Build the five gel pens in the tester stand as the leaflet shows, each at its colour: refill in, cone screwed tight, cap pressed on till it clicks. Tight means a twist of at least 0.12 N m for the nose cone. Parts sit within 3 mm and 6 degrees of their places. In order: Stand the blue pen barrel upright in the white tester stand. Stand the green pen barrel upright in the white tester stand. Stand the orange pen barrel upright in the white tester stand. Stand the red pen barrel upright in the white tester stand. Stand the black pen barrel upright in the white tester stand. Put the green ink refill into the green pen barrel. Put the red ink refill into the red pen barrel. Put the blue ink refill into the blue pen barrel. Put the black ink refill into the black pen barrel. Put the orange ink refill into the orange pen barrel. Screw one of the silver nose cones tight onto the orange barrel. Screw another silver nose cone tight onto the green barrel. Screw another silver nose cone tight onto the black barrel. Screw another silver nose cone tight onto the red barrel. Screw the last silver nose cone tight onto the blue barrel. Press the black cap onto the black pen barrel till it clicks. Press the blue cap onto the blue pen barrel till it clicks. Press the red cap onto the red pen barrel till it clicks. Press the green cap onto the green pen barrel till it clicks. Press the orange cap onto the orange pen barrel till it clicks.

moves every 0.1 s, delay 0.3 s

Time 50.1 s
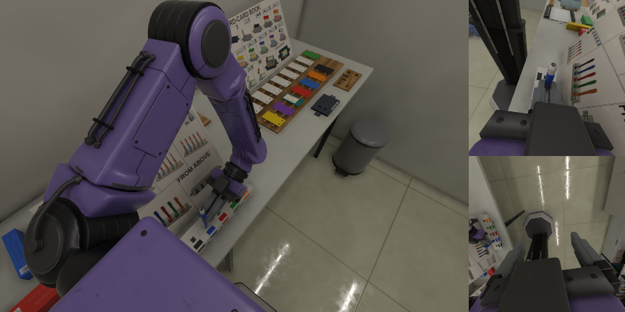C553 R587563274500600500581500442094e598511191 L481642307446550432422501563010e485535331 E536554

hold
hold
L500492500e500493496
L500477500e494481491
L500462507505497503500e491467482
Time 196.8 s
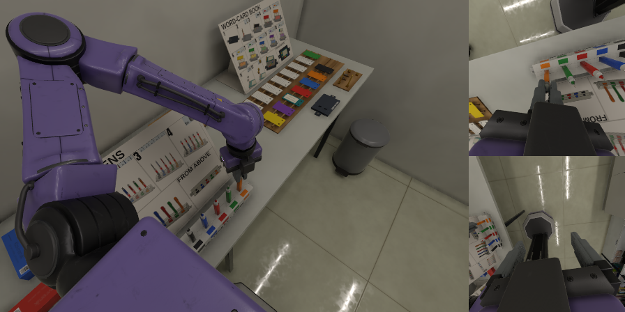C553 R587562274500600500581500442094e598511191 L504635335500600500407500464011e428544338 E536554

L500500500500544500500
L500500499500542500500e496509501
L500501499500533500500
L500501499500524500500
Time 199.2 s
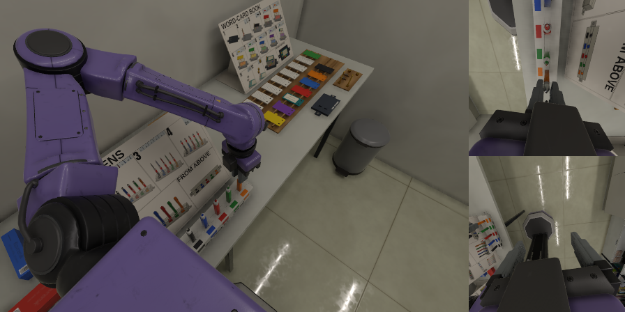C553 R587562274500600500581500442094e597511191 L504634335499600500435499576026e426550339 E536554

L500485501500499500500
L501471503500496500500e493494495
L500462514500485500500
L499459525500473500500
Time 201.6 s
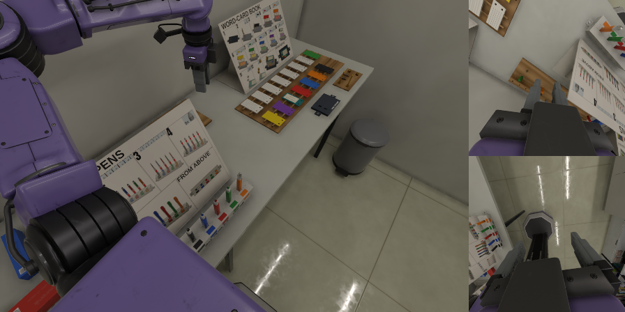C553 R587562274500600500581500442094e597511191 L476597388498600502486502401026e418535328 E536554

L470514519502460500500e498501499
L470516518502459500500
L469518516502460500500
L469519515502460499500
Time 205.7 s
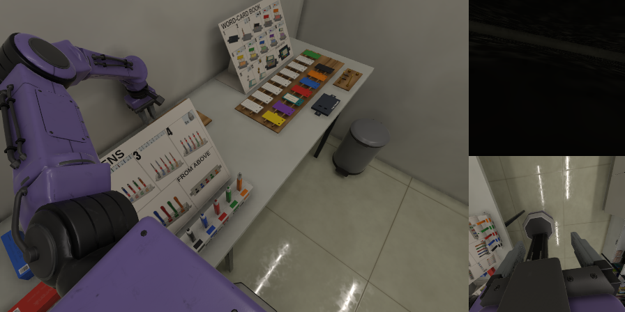C553 R587562274500600500581500442094e597511191 L418651408495600504563500578026e418550335 E536554

hold
L499502500
L500504501
L500505501
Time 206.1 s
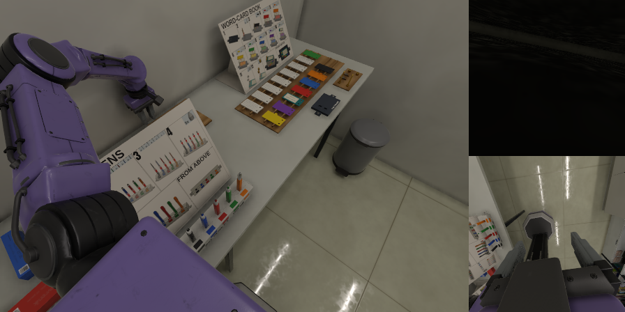C553 R587562274500600500581500442094e597511191 L417651408494600504563500578026e418550335 E536554

L500506500
L500507500
L500506500
L500506500
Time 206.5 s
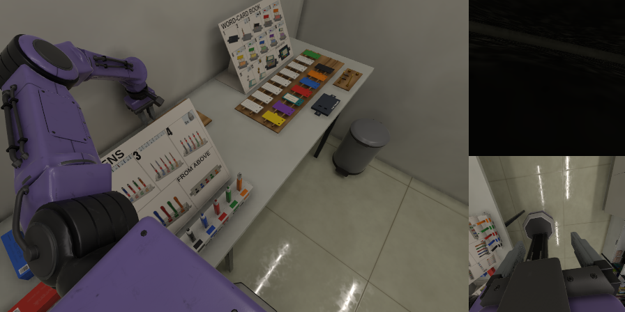C553 R587562274500600500581500442094e597511191 L417652408494600504562500578026e418551335 E536554

L499506500
L499506500
L500506500
L500506500
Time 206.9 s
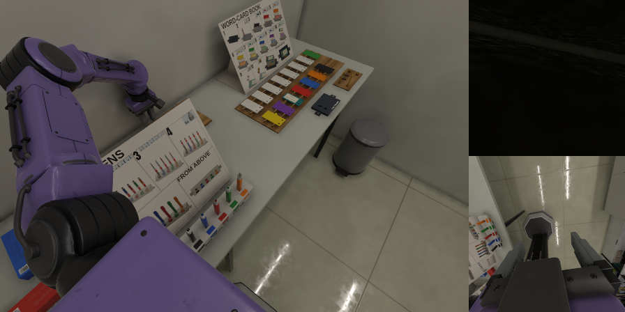C553 R587562274500600500581500442094e597511191 L417655408494600504562501578026e419552336 E536554

L500506500
L500506500
L500506501
L500506501
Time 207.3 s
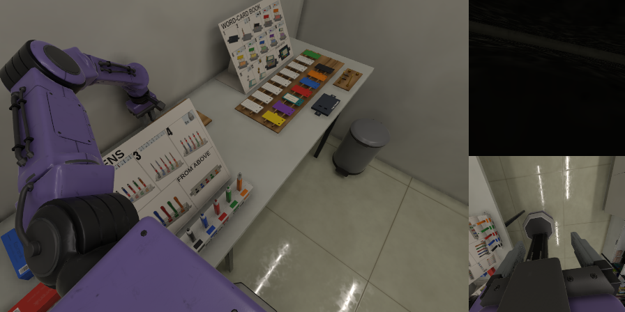C553 R587562274500600500581500442094e597511191 L417657408494600504562500578026e419554337 E536554

L499506500
L499505500
L500503500
hold
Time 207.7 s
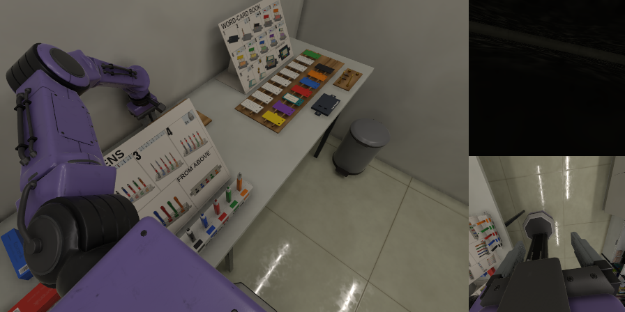C553 R587562274500600500581500442094e597511191 L417659408494600504562500578026e420555337 E536554

hold
hold
L500500500500500500474
hold
hold
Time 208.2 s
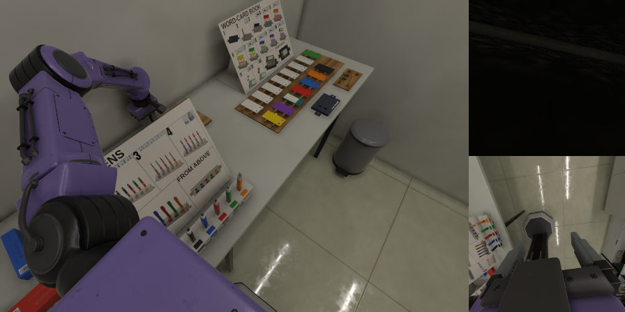C553 R587562274500600500581500442094e597511191 L417660408494600504562500578026e420556338 E536554

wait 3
L500499499
L500494499
L501488499
L501482499
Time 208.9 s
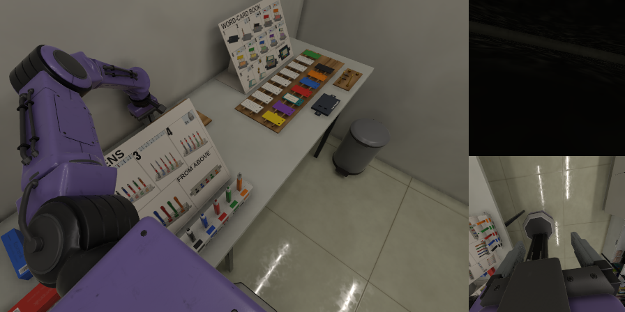C553 R587562274500600500581500442094e597511191 L417660408494600504562500578011e420556338 E536554

L501478499
L501475498e492486491
L502473499
L502474498
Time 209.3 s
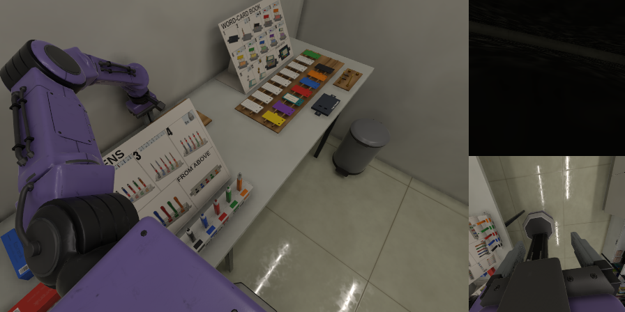C553 R587562274500600500581500442094e597511191 L417656408494600505562500578011e420554337 E536554

L502476499
L501484499
hold
hold
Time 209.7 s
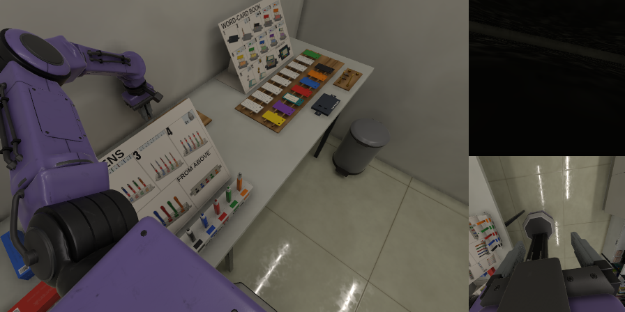C553 R587562274500600500581500442094e597511191 L418646408494600505562500578011e417548334 E536554

hold
L511494501
L525488502500499500500
L543483508500497500500
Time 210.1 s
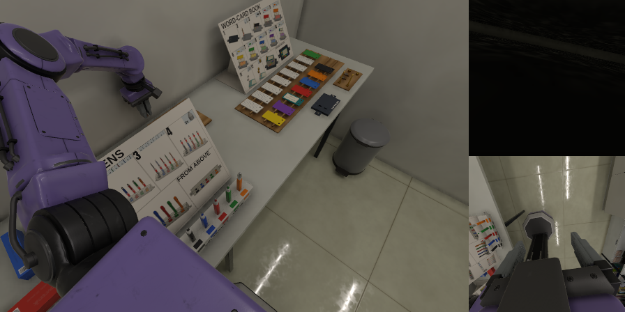C553 R587562274500600500581500442094e597511191 L418643407494600504562500578011e417546333 E536554

L556483512500495500500
L566484514500494499500e537493514
L570484510500494499500e538493512
L572484504500494499500e538490508
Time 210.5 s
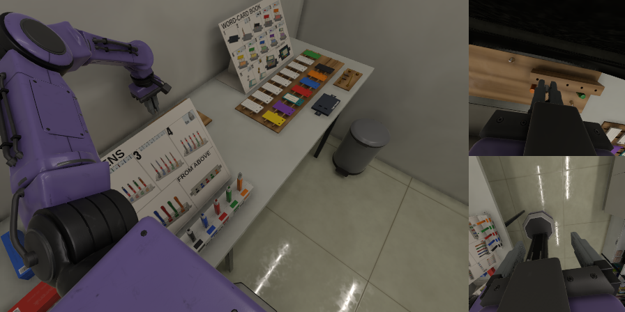C553 R587562274500600500581500442094e598511191 L428639409494600504560500580011e421543334 E536554

L572483496500493499500e539487504
L571483488500492499500e538484500
L570484480500492500500e536481496
L567485472500492500500e533478492
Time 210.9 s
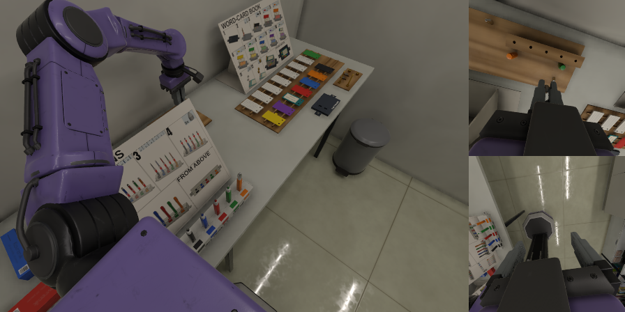C553 R587562274500600500581500442094e597511190 L453634412494600504554500584011e436540338 E536554

L563486464500492500500e531475488
L556487455500492499500e527472483
L550488448500492499500e524471479
L543490441499492499500e520470475
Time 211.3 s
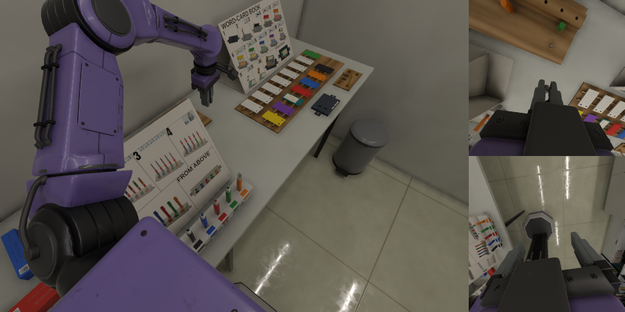C553 R587562274500600500581500442094e597511191 L479628405493600503545500589011e449533338 E536554

L535492436499492500500e518470472
L526494431499492500500e514469468
L517495428499492500500e510469465
L508497426499493500500e505470463
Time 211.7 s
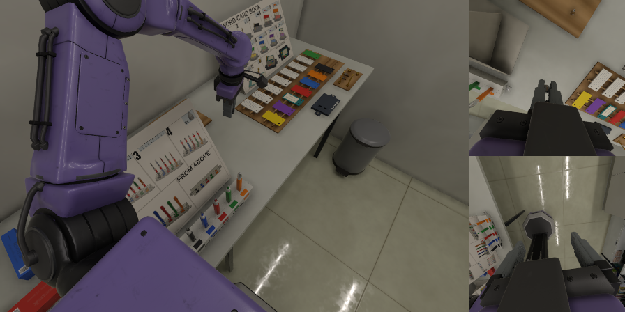C553 R587562274500600500581500442094e597511191 L497624386494600503535499594011e459522330 E536554

L500498425499493500500e502472462
L493500427499493500500e499475461
L487501430499494500500e496478461
L483502437499495500500e493482464
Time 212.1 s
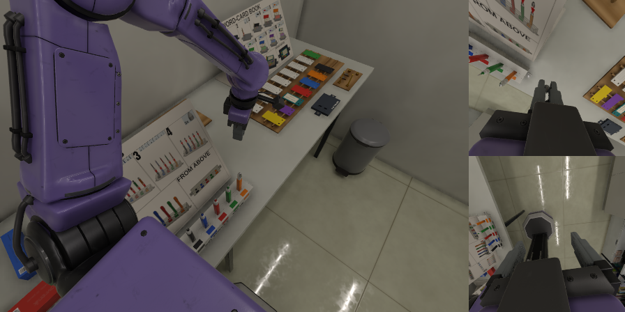C553 R587562274500600500581500442094e597511191 L503622360493600502526499597011e463511318 E536554

L481502446499496500500e492486469
L484505460499497500500e495491480
L488508473499498500500e499496489
L493507486e501499497
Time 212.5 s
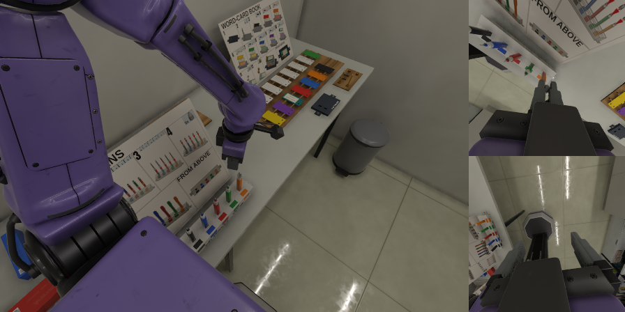C553 R587562274500600500581500442094e597511191 L499623335493600502519499598011e463502303 E536554

L497504495e500500499
L500501499
hold
hold
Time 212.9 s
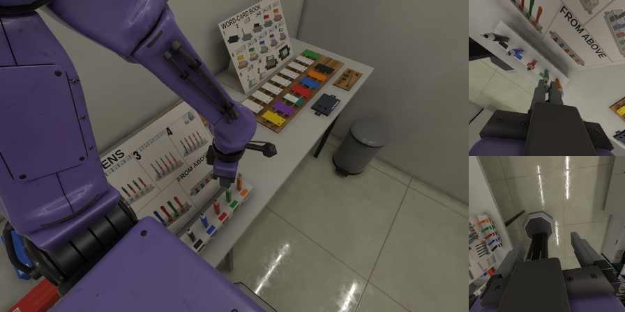C553 R587562274500600500581500442094e597511191 L495625326493600501516500599011e462500297 E536554

hold
L501502500
L501504501
L501506500501500500500
L501507500
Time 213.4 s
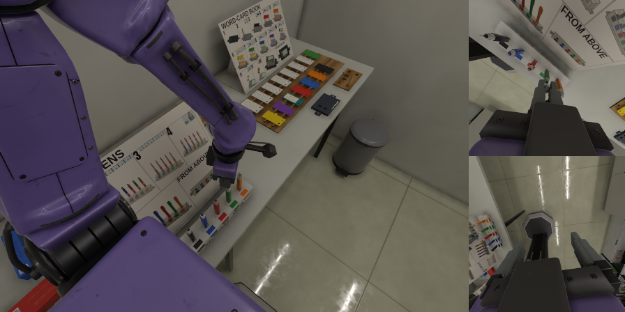C553 R587562274500600500581500442094e597511191 L495625325493600501516500599011e462500297 E536554

L500507500
L500506500
L500506500
L500507500
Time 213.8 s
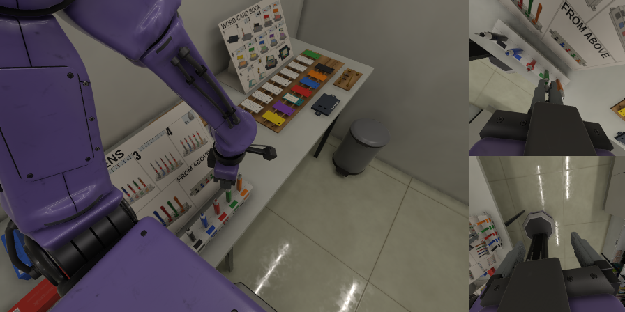C553 R587562274500600500581500442094e597511191 L495627325493600502516499599011e465500298 E536554

L500507500
L500507500
L500506500
L500506500
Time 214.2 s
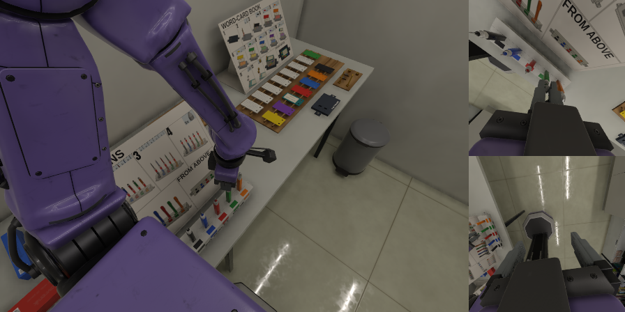C553 R587562274500600500581500442094e597511191 L495630325493600502516500599011e467501299 E536554

hold
L500502500
hold
hold
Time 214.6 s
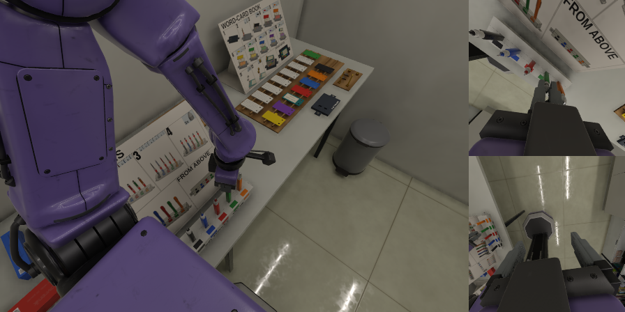C553 R587562274500600500581500442094e597511191 L495632326493600502516499599011e469502301 E536554

L500501501500524500500e491501508
L500501502500548500500
L501501502500564500500
L501501502500567500500e476504517
L502501501500568500500
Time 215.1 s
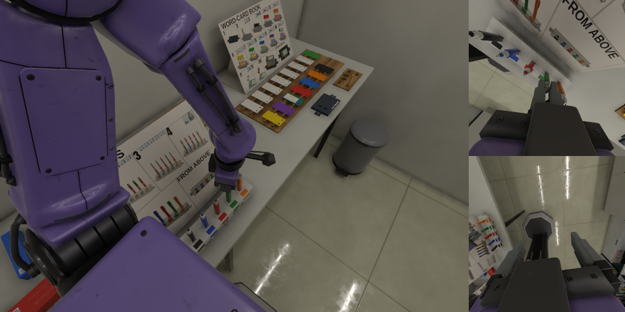C553 R587562274500600500581500442094e597511191 L495632326493600502523500597011e469503302 E536554

L502501501500569499500e467511523
L503501501500569499500
L502501500500569500500e459519528
L502501500500568500500
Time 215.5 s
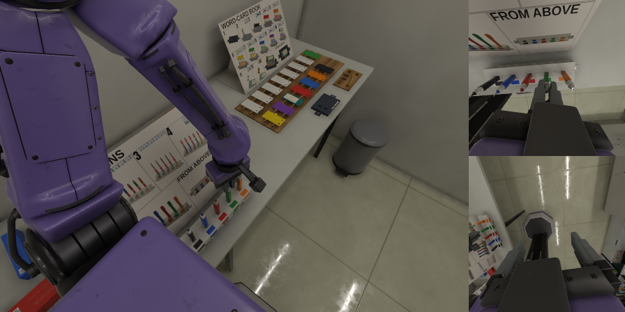C553 R587562274500600500581500442094e597511191 L496632326497600507587500549011e460504308 E536554

L502501499501568500500e457528527
L502501499500568500500
L502501498500569500500e461533522
L502501498500569500500
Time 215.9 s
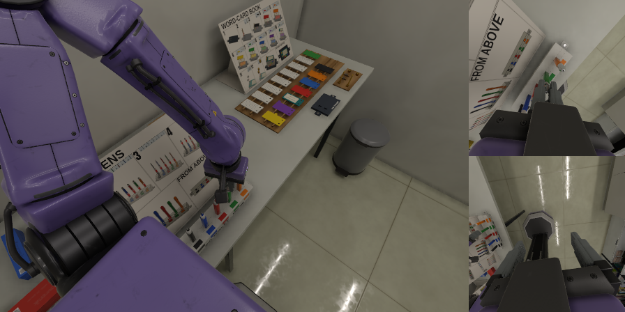C553 R587562274500600500581500442094e597511191 L497633326503600506594499465011e446510317 E536554

L501501498500569499500e469535517
L500501497500568499500e474534515
L500501497500568500500
L499502497500568500500e486529512
